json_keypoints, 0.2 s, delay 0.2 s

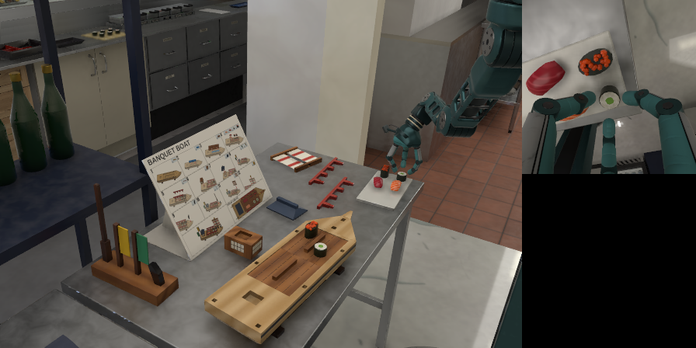R 358 -368 61, -1 0 -100, -71 -70 1, 42, tips 0 -29 152, 26 15 152, -25 15 153. Base. Camera -26 1218 831, 46 -76 -46, -85 -53 2
{"arm": {"points": [359.0, -368.4, 180.9, 380.0, -346.8, 60.7, 335.7, -390.1, 61.1], "thumb": [0.0, -29.2, 152.4], "index": [25.6, 14.8, 152.2], "middle": [-25.2, 14.6, 152.9]}, "base": [0.0, 0.0, 0.000]}

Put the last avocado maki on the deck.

{"arm": {"points": [358.1, -368.8, 157.2, 379.2, -347.7, 36.9, 335.1, -390.8, 37.4], "thumb": [0.0, -28.4, 152.4], "index": [25.5, 15.1, 152.2], "middle": [-24.7, 13.7, 152.8]}, "base": [-0.1, 0.0, 0.000]}
